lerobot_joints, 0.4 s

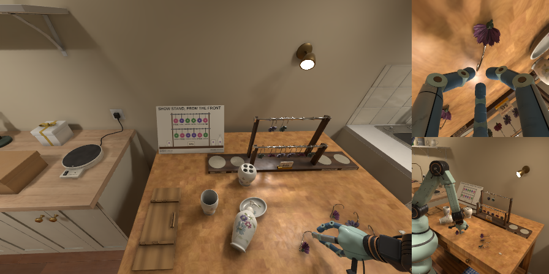R joints 64 23 140 -110 -40 25, 258 -222 56, 49 26 -83, 75 37 55, 20, tips 0 -18 147, 16 9 147, -15 9 146. Torso joints 318. Base. Camera 55 207 684, 79 -3 -61, -4 -100 0
{"j1.pos": 63.6, "j2.pos": 23.4, "j3.pos": 139.6, "j4.pos": -110.3, "j5.pos": -40.4, "j6.pos": 25.0, "grip.pos": 14, "thumb_x.pos": 0.0, "thumb_y.pos": -17.6, "thumb_z.pos": 147.0, "index_x.pos": 15.6, "index_y.pos": 9.2, "index_z.pos": 146.6, "middle_x.pos": -15.3, "middle_y.pos": 9.0, "middle_z.pos": 146.4, "t1.pos": 318.4, "forward.pos": 0.0, "left.pos": 0.0, "turn_left.pos": 0.0}

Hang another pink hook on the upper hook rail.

{"j1.pos": 62.6, "j2.pos": 25.1, "j3.pos": 139.2, "j4.pos": -107.2, "j5.pos": -39.5, "j6.pos": 23.6, "grip.pos": 14, "thumb_x.pos": 0.0, "thumb_y.pos": -17.7, "thumb_z.pos": 147.0, "index_x.pos": 15.5, "index_y.pos": 9.4, "index_z.pos": 146.7, "middle_x.pos": -15.1, "middle_y.pos": 9.0, "middle_z.pos": 146.4, "t1.pos": 318.4, "forward.pos": 0.1, "left.pos": 0.0, "turn_left.pos": 0.0}
